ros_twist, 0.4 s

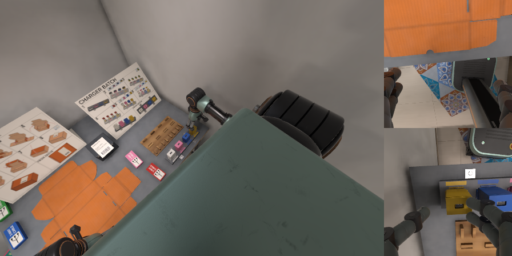R 407 -368 98, 0 0 -100, -15 99 0, 51, tips 0 -34 145, 12 33 147, -12 34 147. L 250 269 141, 0 0 -100, 0 -100 0, 126, tips 0 75 145, 12 -74 147, -12 -74 147. Base. Camera 99 -46 817, 36 -35 -86, -69 -72 0

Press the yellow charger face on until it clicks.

right_twist: {linear: {x: 0.004, y: -0.029, z: -0.035}, angular: {x: 0.00, y: 0.00, z: 0.00}}
right_gripper: {position: 0.052}
right_thumb: {thumb_x: 0.000, thumb_y: 0.000, thumb_z: 0.000}
right_index: {index_x: 0.000, index_y: 0.000, index_z: 0.000}
right_middle: {middle_x: 0.000, middle_y: 0.000, middle_z: 0.000}
left_twist: {linear: {x: 0.000, y: 0.000, z: 0.000}, angular: {x: 0.00, y: 0.00, z: 0.00}}
left_gripper: {position: 0.126}
left_thumb: {thumb_x: 0.000, thumb_y: 0.000, thumb_z: 0.000}
left_index: {index_x: 0.000, index_y: 0.000, index_z: 0.000}
left_middle: {middle_x: 0.000, middle_y: 0.000, middle_z: 0.000}
cmd_vel: {linear: {x: 0.000, y: 0.000}, angular: {z: 0.000}}
